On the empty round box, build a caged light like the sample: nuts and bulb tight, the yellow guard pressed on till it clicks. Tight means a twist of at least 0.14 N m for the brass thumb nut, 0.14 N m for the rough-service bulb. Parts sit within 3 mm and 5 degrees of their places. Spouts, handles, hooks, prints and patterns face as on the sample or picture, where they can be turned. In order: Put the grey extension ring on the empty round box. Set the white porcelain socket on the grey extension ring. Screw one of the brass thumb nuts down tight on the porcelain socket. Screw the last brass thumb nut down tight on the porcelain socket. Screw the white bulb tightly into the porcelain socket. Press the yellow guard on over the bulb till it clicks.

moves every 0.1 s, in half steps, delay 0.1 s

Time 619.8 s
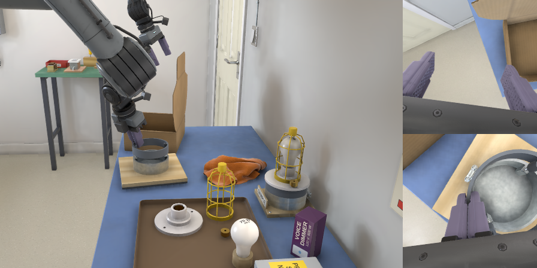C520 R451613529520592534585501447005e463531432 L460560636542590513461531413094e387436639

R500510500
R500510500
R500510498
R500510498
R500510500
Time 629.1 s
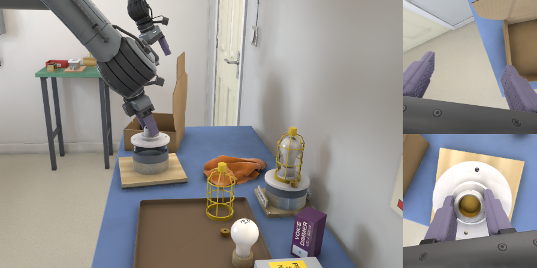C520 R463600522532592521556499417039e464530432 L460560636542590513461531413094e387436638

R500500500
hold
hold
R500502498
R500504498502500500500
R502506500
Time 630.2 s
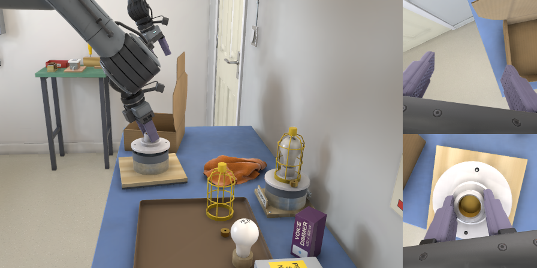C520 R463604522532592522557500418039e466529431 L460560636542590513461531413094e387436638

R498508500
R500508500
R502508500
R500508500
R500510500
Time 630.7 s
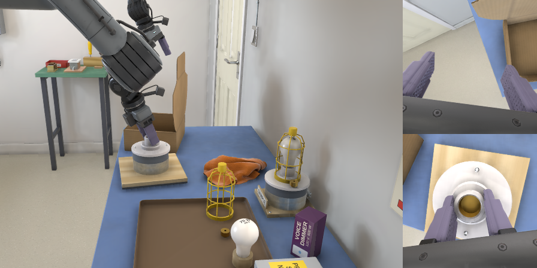C520 R463606522532592522557500418039e467528432 L460560636542590513461531413094e387436638

R500510500
R500498498
hold
hold
hold
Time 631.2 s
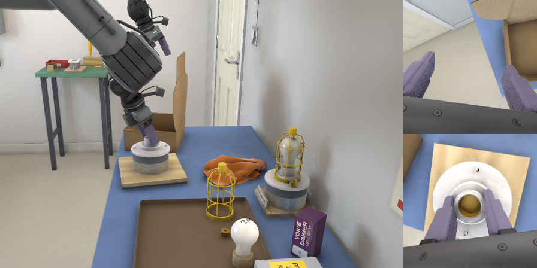C520 R463606522532592522557500418039e467528432 L460560636542590513461531413094e387436638

hold
hold
R498500500500500500519
hold
R500500500
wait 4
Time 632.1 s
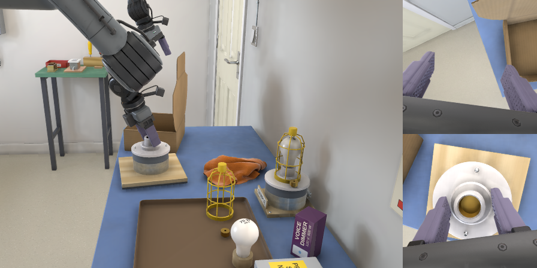C520 R463606522532592522557500418058e467528432 L460560636542590513461531413094e387436638

hold
R500480500500498502500
R503458495498498502472
R518452472495496505500
R533458444493492508500
R549472424493492508500
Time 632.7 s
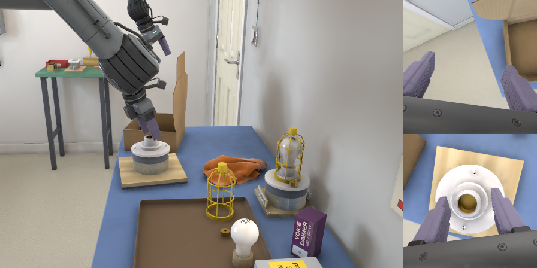C520 R465598517529593522559501419058e466528426 L460560636542590513461531413094e387436638

R557486414492492510500
R559494412492492510500
R557494412493492508500
R557494412493492508500
R559494412491492508500
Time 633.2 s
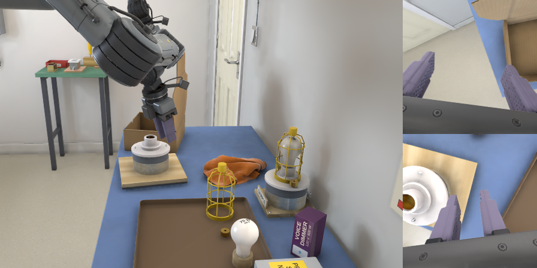C520 R481594493520597517565500424030e468517405 L460560636542590513461531413094e387436638

R559492412491492508500
R557492410493492508500
R559492410493492508500
R559494412491492508500
R559494412491492508500
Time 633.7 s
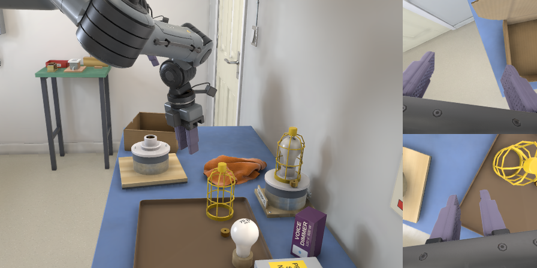C520 R497592468511599511571500430030e467507392 L460560636542590513461531413094e387436638

R559496410491492508500
R557506412491490508500
R554522417490490508500
R547548424490490508500
R538568441491492506500
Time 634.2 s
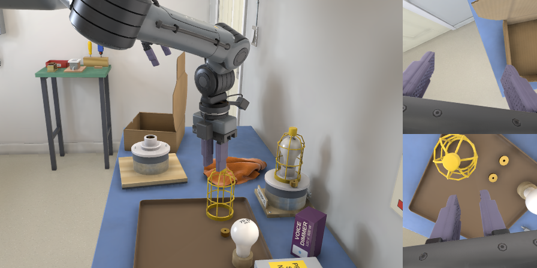C520 R513595444502600503577500436030e468502389 L460560636542590513461531413094e387436638

R525584462
R514590479
R504576491
R500552500
R500524502
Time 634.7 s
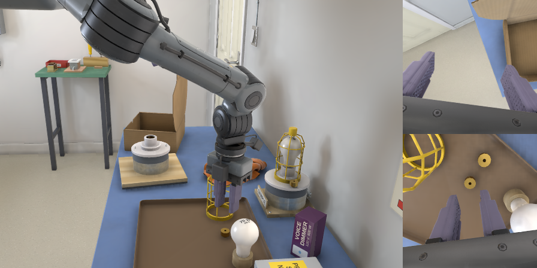C520 R518616436500600500579500438030e469509397 L460560636542590513461531413094e387436638

R500506500
hold
hold
R500520500
R500538500498498500500
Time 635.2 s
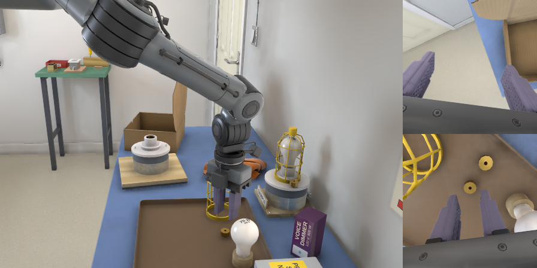C520 R518619437500600500579500438030e469511398 L460560636542590513461531413094e387436638

R498542502
R502538502500500500500
R500534500
R500530500
R500518500
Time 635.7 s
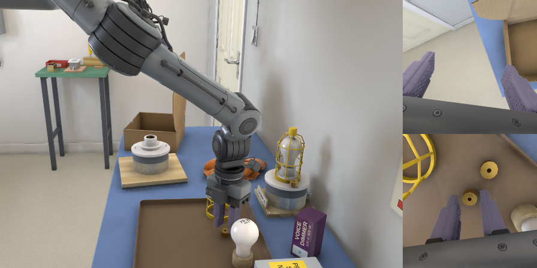C520 R518629437500600500579500439030e469515405 L460560636542590513461531413094e387436638

hold
hold
R500498500500500500481
hold
hold
hold
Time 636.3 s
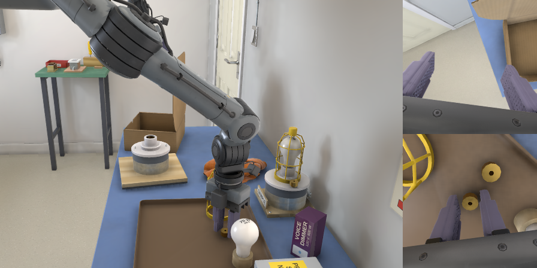C520 R518631437500600500579500439021e469516405 L460560636542590513461531413094e387436638

hold
hold
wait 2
R500480500
R500456500
R502430500
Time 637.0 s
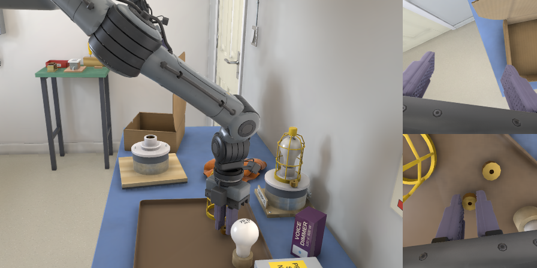C520 R518626437500600500579500439020e469513402 L460560636542590513461531413094e387436638

R498410502
R494400511
R489402523500498502500
R480412541
R471424557500498500500e516470499
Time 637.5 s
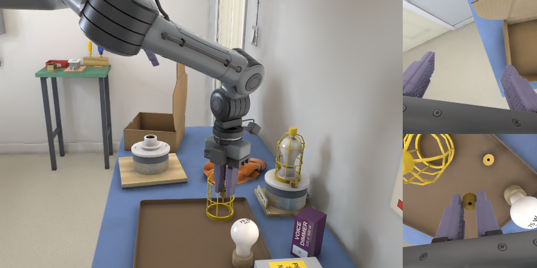C520 R516600442500600500580500439020e470503392 L460560636542590513461531413094e387436638

R463444575e530464516
R457464587e540464534
R454484594e543468550
R452498592e539482559
R452504592500498502500e530500565
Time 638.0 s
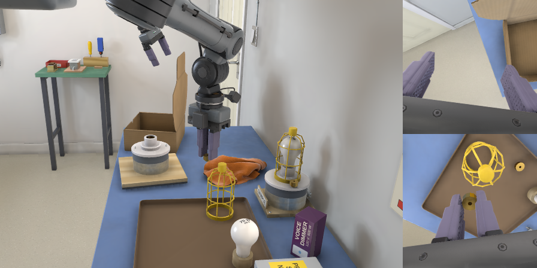C520 R504591466500600500580499440020e480495402 L460560636542590513461531413094e387436639

R453506594e530500571
R453506594e524506577
R453504594e523500581
R453506594e521498588
R454506594500498500500e511508590
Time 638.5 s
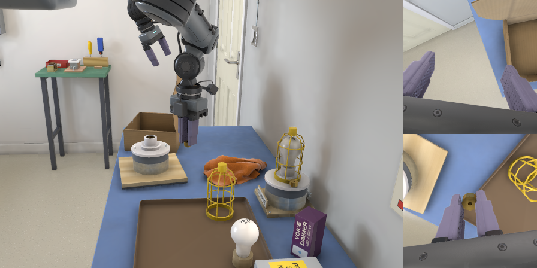C520 R490593492500600500580500441020e487495425 L460560636542590513461531413094e387436638

R454506594e503512589
R453506594e502498596
R453506594e496498597
R456508589e487510591
R464524571502498500500
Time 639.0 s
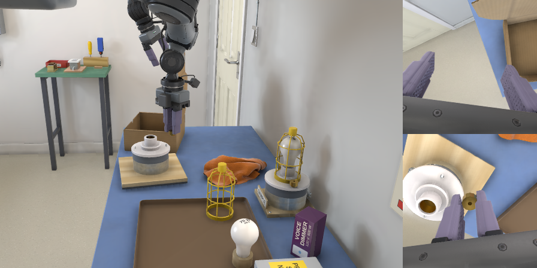C520 R478595517500600499581500441020e486497451 L460560636542590513461531413094e387436639

R474540551
R487546525
R497540507
R502522500
hold
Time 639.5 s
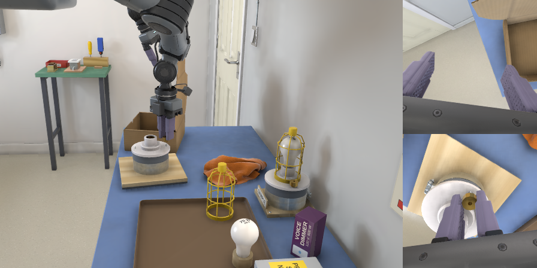C520 R474605524500600500581500442020e481503459 L460560636542590513461531413094e387436638

hold
hold
R500502498
hold
R500504500498500500500
R502508500
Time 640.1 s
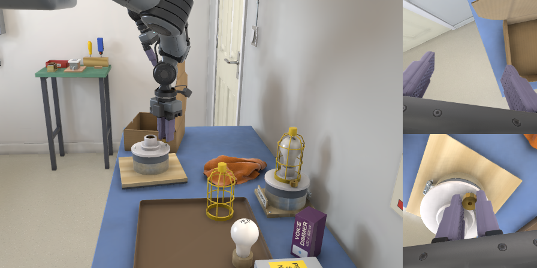C520 R474606524500600500581500442020e481504459 L460560636542590513461531413094e387436638

R500510500
R500510500
R500510500
R500510500
R500512500
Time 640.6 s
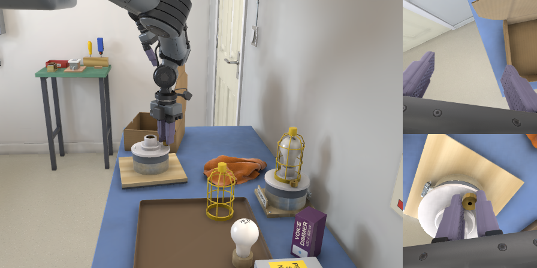C520 R474608524500600500581500442020e480505460 L460560636542590513461531413094e387436638

R500500500
hold
hold
hold
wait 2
R500500498500544500500
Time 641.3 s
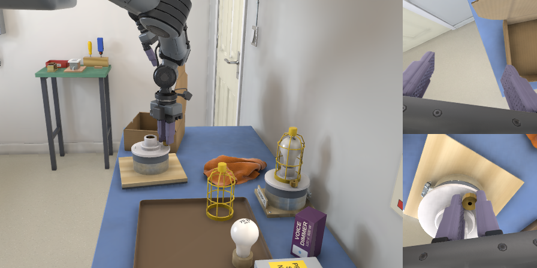C520 R474608524500600500581500442020e480505460 L460560636542590513461531413094e387436638

R502500498500586498500
R502500498500600498500
R500500498500602500500
R500500498500600500500
R500500498500600500500
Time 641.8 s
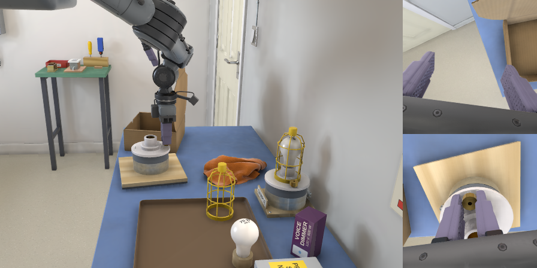C520 R474608524500600500504500400020e477513456 L460560636542590513461531413094e387436638

R500500498500600500500e486522493
R500500498500602500500e493510497
R500500498500602500500e500500500
R500500498500600500500e502498500
R500500498500602500500e502498502
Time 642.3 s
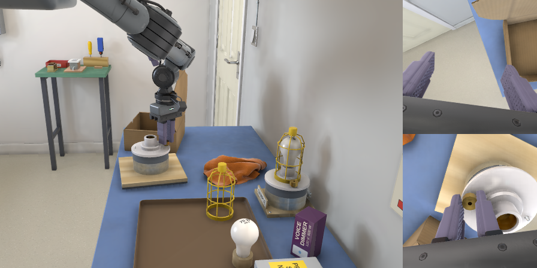C520 R474608524500600500420500440020e475516455 L460560636542590513461531413094e387436639

R500500498500602500500e502498500
R500500500500602500500e498502498
R500500500500602500500e500500500
R500500500500600500500e500502500
R500500500500600498500e498502500
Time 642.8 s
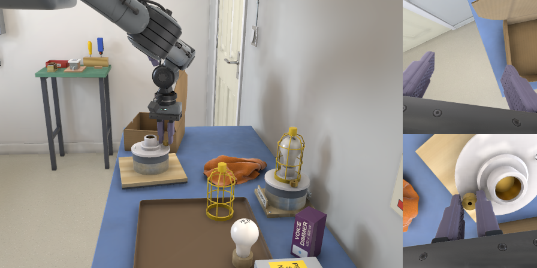C520 R474608524500600500406500533020e475516455 L460560636542590513461531413094e387436638

R500500500500602498500e500500500
R500500500500602500500e498504500
R500500500500602500500
R500500500500596500510
R500500500500564500506
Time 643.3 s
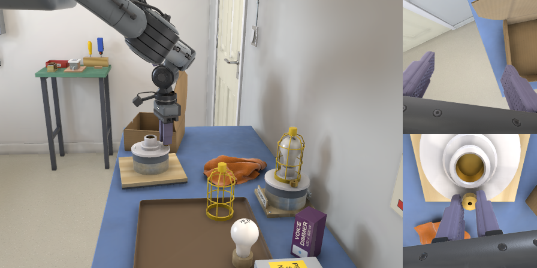C520 R474608524500600500473500596020e472520454 L460560636542590513461531413094e387436638

R500500500500522500500
R500498500500466500500
R500498500500418500500e520472508
R502496500500398500500
R500496500500394500500
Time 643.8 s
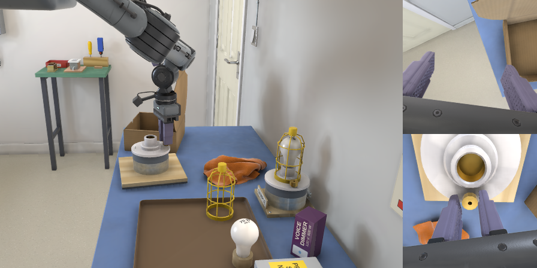C520 R474608524500600500438500578026e475516455 L460560636542590513461531413094e387436638

R498498500500394500500
R500498502500396500500
R500496500498396500500e517464515
R500498500498396500500
R500498500500396500500
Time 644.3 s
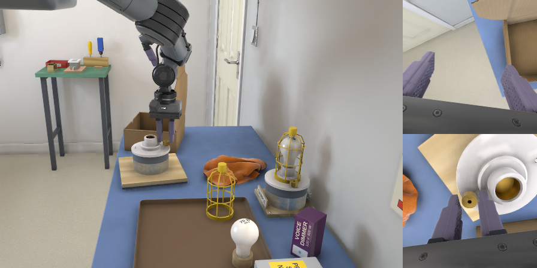C520 R474607524500600499401500489026e480507458 L460560636542590513461531413094e387436638

R500500500500394502500e514464516
R502500500500396502500
R500500500500396500500
R498500500500394500500
R500500500500396500500
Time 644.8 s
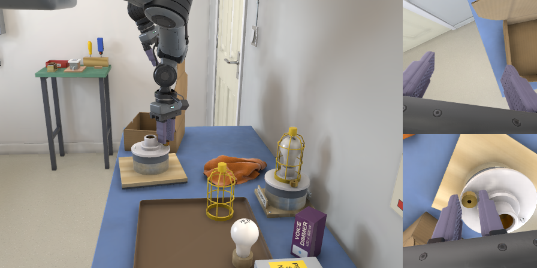C520 R474607524500600500457500410026e482498463 L460560636542590513461531413094e387436638

R502502500500396500500e503478514
R500502500500394500500e500496502
R500502500500396500500e499506496
R500504500500396500500e499506496
R500502500500396500500e500502498
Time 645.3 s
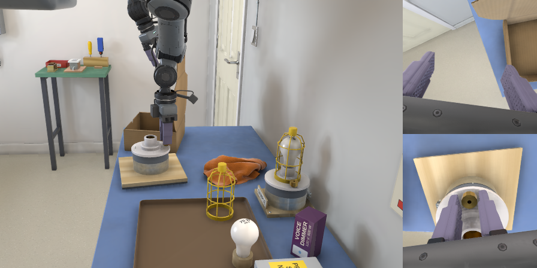C520 R474608524500600500553500415026e483496464 L460560636542590513461531413094e387436638

R500502500500402500485e500500500
R500502500500434500500
hold
R500500500500534500500
R500500500500582500500
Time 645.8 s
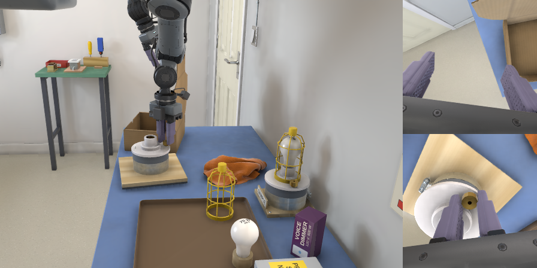C520 R474608524500600500580500440020e483497464 L460560636542590513461531413094e387436638

R500500500500602500500
R500500500500606500500
R502500500500604500500
R502500500500604500500
R502500500500606500500
